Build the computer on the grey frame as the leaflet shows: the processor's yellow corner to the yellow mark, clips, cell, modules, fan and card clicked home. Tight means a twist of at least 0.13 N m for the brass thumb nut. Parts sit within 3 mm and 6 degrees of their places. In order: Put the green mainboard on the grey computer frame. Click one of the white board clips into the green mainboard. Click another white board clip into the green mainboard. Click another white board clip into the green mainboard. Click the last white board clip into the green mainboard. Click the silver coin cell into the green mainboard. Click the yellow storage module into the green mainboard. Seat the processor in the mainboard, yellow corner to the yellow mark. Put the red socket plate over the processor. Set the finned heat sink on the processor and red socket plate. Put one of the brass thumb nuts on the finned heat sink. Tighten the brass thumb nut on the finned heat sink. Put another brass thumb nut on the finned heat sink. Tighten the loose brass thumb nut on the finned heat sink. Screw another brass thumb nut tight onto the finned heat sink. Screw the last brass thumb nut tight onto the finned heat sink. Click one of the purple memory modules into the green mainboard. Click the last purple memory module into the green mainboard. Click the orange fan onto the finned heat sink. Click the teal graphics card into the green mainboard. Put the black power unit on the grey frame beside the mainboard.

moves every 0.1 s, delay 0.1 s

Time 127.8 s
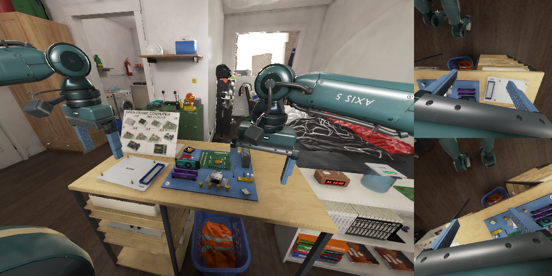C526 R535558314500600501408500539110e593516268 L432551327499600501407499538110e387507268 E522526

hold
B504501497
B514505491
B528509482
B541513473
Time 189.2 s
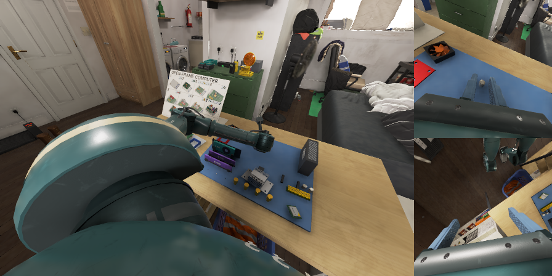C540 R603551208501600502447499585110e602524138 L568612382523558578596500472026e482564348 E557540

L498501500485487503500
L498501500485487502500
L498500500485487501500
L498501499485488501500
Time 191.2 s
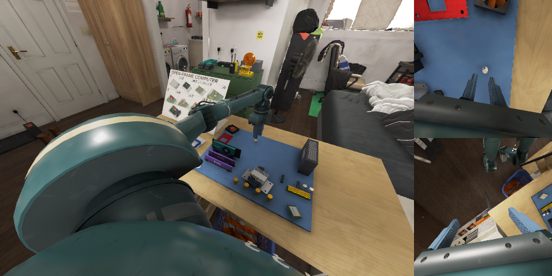C540 R603551208501600502447499585110e602524138 L568610381512599487577499564026e499561346 E557540

L502499500494493495500
L501500501497496497500
hold
L500500500
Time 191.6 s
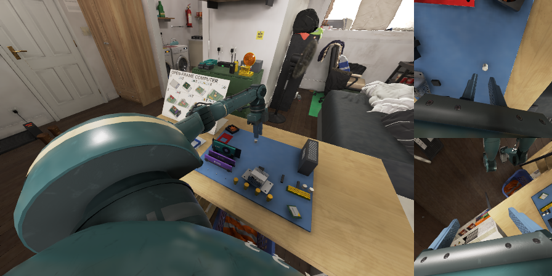C540 R603551208501600502447499585110e602524138 L568609381520596481570499571026e497562346 E557540

hold
L500500500500500500500
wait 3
L500501500
L500504501
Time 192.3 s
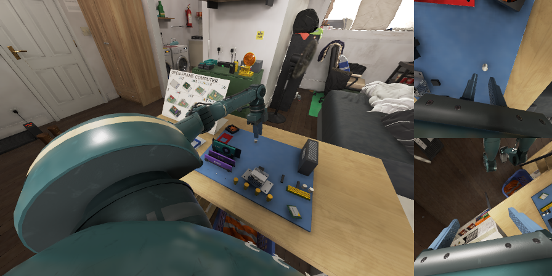C540 R603551208501600502447499585110e602524138 L568609381520596481570499571026e497562346 E557540

L499515502
L499525503500499501500
L499524502
L500517501
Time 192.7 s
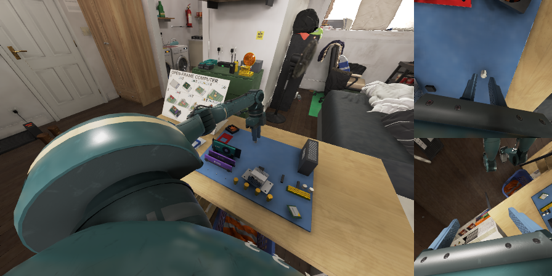C540 R603551208501600502447499585110e602524138 L568618382519596481570500572026e499564345 E557540

L500508500
hold
hold
L500500500500500500474
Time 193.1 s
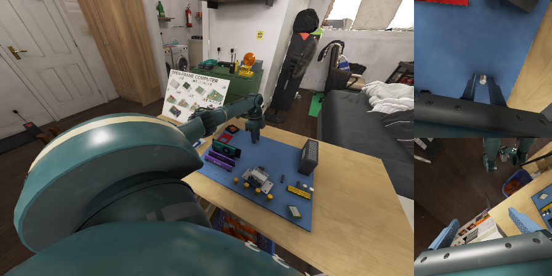C540 R603551208501600502447499585110e602524138 L568620382519596481570500572026e499565345 E557540

hold
hold
hold
hold
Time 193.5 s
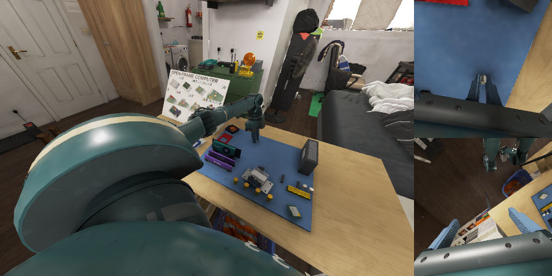C540 R603551208501600502447499585110e602524138 L568620382519596481570500572013e499565345 E557540

hold
L500498500
L500494500
L497486501500499500500
L491478503500497500500
L476475509500491500500
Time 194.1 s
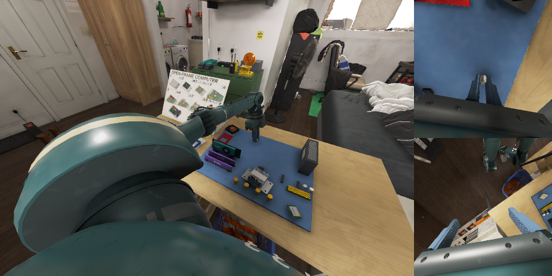C540 R603551208501600502447499585110e602524138 L567617382519596482569500572013e498564345 E557540

L460478514500485500500
L450483517499482500500
L448487518499482500500
L448492518499482500500
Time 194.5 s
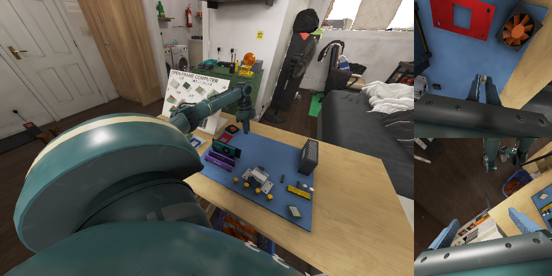C540 R603551208501600502447499585110e602524138 L549607389523596487551499586013e476562349 E557540

L447496519500481500500e451487500
L447497519500480500500
L447497519499480500500
L447498519499481500500
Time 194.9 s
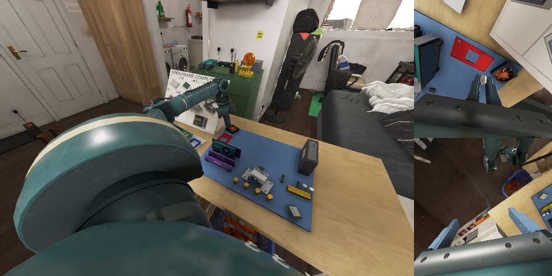C540 R603551208501600502447499585110e602524138 L529605396526596493528499596013e460558349 E557540

L447499519500481500500
L447500519500481501500
L447501519500481501500
L446501520500481500500
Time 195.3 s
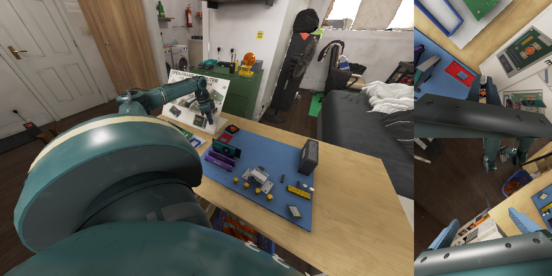C540 R603551208501600502447499585110e602524138 L503604405527596501495500600013e442545345 E557540

L446501519501481500500
L446501519501480500500
L445501520500480500500
L446501520500481500500
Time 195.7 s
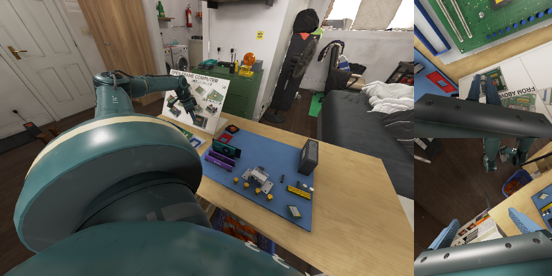C540 R603551208501600502447499585110e602524138 L483605413526596509470499595013e437534342 E557540

L446501519500481500500
L445501519500480500500
L447503518500481501500
L453508516500484501500
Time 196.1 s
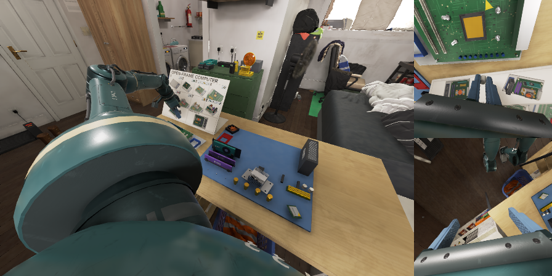C540 R603551208501600502447499585110e602524138 L459605421523596516444500583013e435531341 E557540

L464513513500487500500
L480514507500492500500
L493514502
L499509500
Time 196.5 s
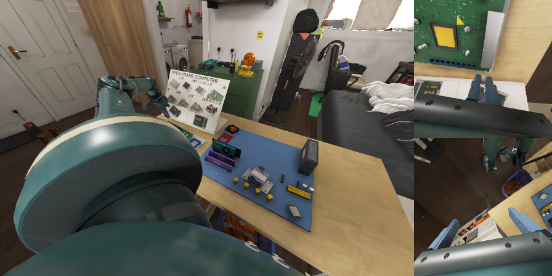C540 R603551208501600502447499585110e602524138 L443609426519596520429500570013e437539343 E557540

hold
hold
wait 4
L500501500
L499502500
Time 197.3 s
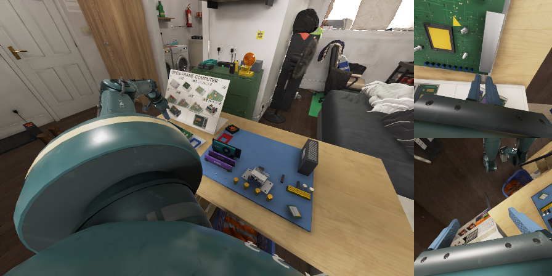C540 R603551208501600502447499585110e602524138 L443612426519596520429499570013e438540343 E557540

L499506500
L499509499
L500510500
L499510500
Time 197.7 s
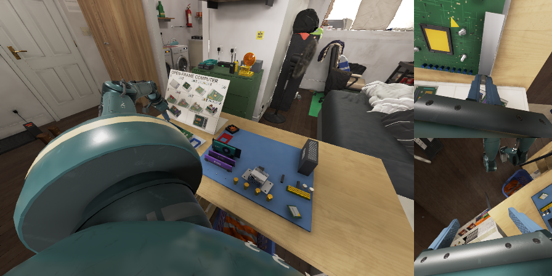C540 R603551208501600502447499585110e602524138 L443614427519596520429500570013e438542343 E557540

L499511500499500501500
hold
hold
L500508500
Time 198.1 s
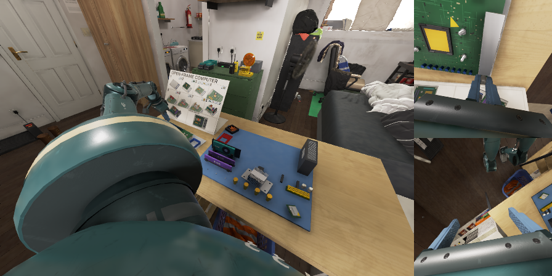C540 R603551208501600502447499585110e602524138 L442614427519596520429500570013e438543344 E557540

L500505500
L499500500
L499495500
L500494500
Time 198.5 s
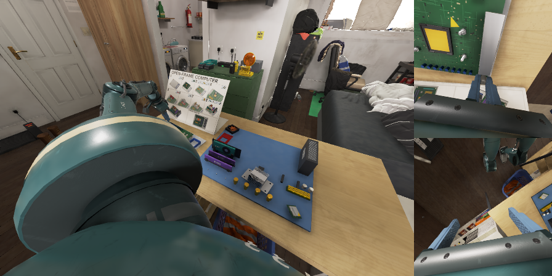C540 R603551208501600501447499585110e602524138 L443613426518596519429500570013e438541343 E557540

hold
hold
L500500500
hold
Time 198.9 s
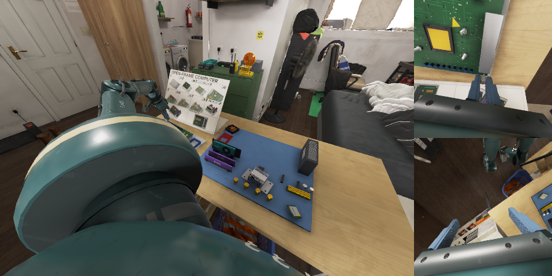C540 R603551208501600502447499585110e602523138 L443612426518596519429500570013e438540343 E557540

hold
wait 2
L500502500
L500506500501500499500
L500509500
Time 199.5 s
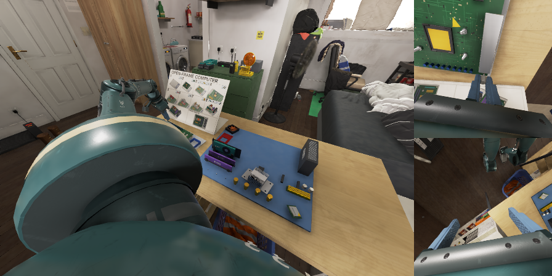C540 R603551208501600502447499585110e602524138 L443612426518596519429499570013e438541343 E557540

L499510500
L500510500
hold
L501503500
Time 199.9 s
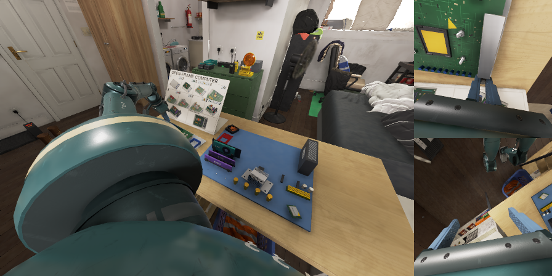C540 R603551208501600502447499585110e602524138 L442616426519596520429499570013e438542343 E557540

L501503500
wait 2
L501507500
L501511501
L501513501
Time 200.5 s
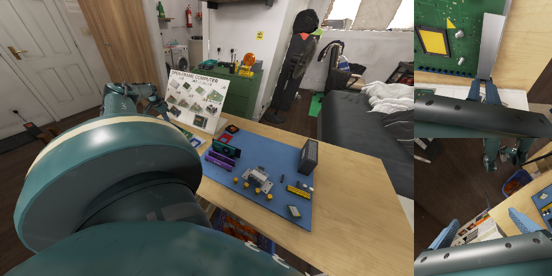C540 R603551208501600502447499585110e602524139 L442616427519596521429499570013e439544344 E557540

hold
L501513501
hold
L501508501500500500500
L501503500
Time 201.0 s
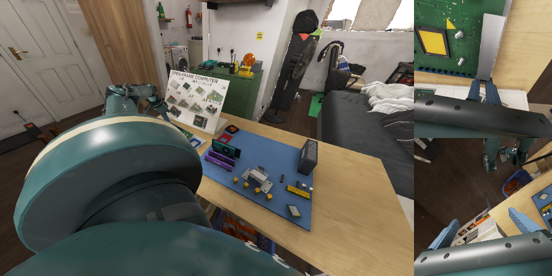C540 R603551208501600502447499585110e602524139 L442616427519596521429499570013e439544344 E557540

L501501500
L500499501
L500498501
hold
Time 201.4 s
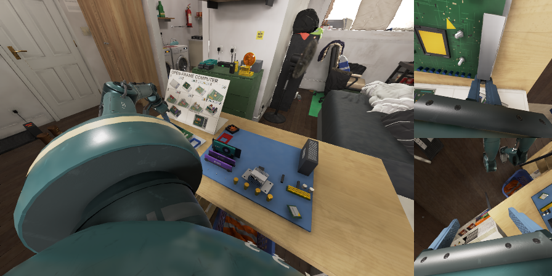C540 R603551208501600502447499585110e602523138 L442616426519596520429499570013e438542343 E557540

hold
L500500501
L500502500
hold
hold
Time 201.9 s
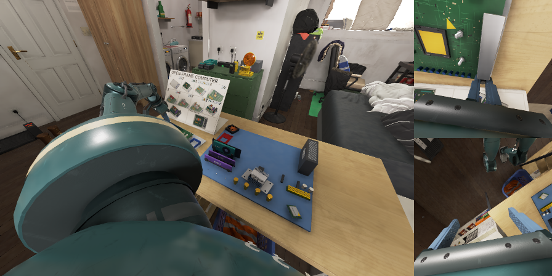C540 R603551208501600502447499585110e602524138 L442616426519596521429499570013e438542343 E557540

L500502500499500500510
L500501500
hold
hold
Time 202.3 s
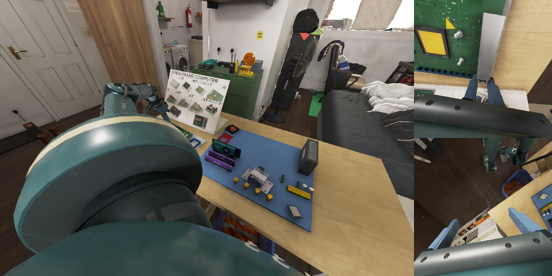C540 R603551208501600501447499585110e602524138 L442616426519596520429500570023e439543343 E557540

hold
hold
L500492500
L500484500
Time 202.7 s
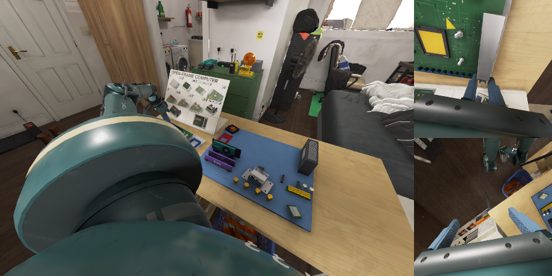C540 R603551208501600502447499585110e602524138 L442616426519596520429500570023e439543343 E557540

L499487500
hold
hold
hold
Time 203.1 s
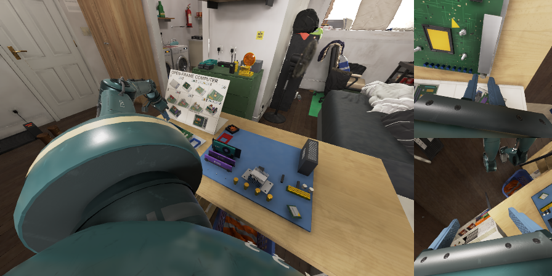C540 R603551208501600502447499585110e602524138 L442612426519596520429500570023e438540343 E557540

L500500499
hold
hold
hold
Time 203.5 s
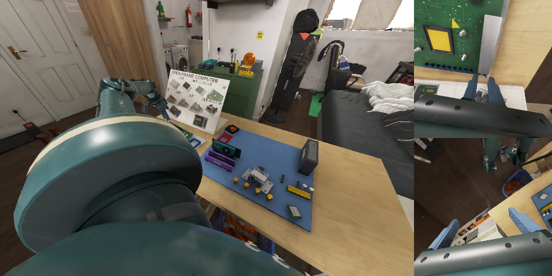C540 R603551208501600502447499585110e602524138 L442612426519596520429500570023e437539343 E557540

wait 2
L503497498500501500503e495494498
Re501502501 L513486490500503500500e483489490
L525477481499506501500e475485484
L540478469498509501500e472482480
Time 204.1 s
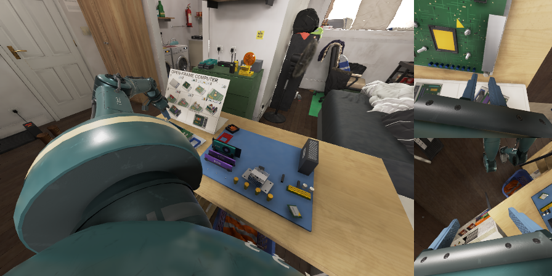C540 R603550208501600502447499585110e602524138 L446607424519596520431499572026e434535341 E557540

L552485459498512502500
L553491459498513502500
L548493465498512502500
L547494468498511502500
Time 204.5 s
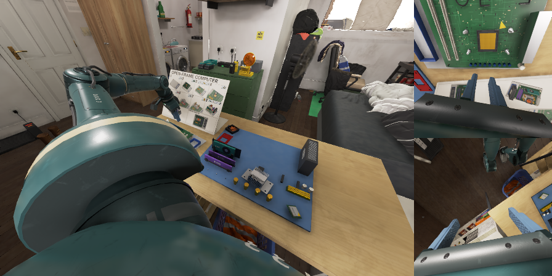C540 R603551208501600501447499585110e602524138 L464603410519597515443499582026e427531335 E557540

L547494467498511502500
L546493467498512502500
L547493467498512502500
L545494468499511502500
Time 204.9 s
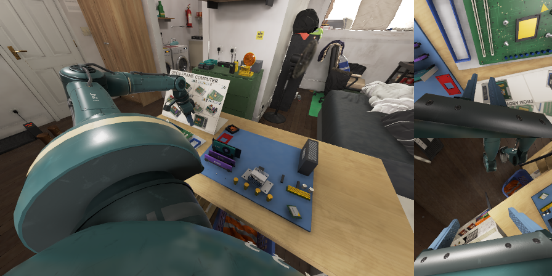C540 R603551208501600501447499585110e602524138 L487600394518598509460499591026e427530335 E557540

L546494467499511502500
L545494467498511502500
L545495468498511502500
L546497468499511502500
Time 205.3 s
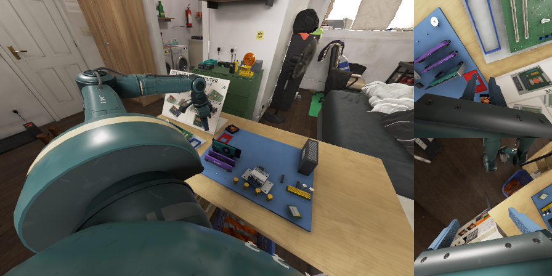C540 R603551208501600501447499585110e602524138 L504597381516599505473500596026e431533338 E557540

L546499468500512502500
L546501468500512502500
L547502467499511502500
L546502467499511503500
